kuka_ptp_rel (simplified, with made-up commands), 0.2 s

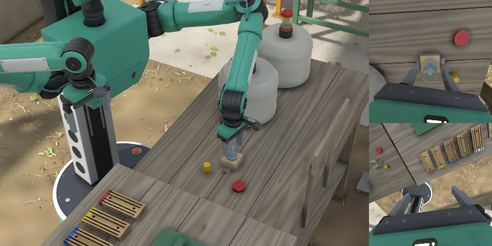R joints -14 131 39 103 -46 97 -145, 463 -347 440, 0 0 -100, 0 -100 0, 110. L joints 108 25 -121 97 -75 66 -116, 596 110 77, 0 0 -100, 1 -100 0, 62. Torso joints 488. Camera 1512 -997 1455, -54 52 -66, 72 69 -4

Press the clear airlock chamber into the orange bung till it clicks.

L: PTP_REL {A1 -0.07, A2 -0.01, A3 -0.03, A4 -0.04, A5 -0.05, A6 -0.05, A7 -0.01}
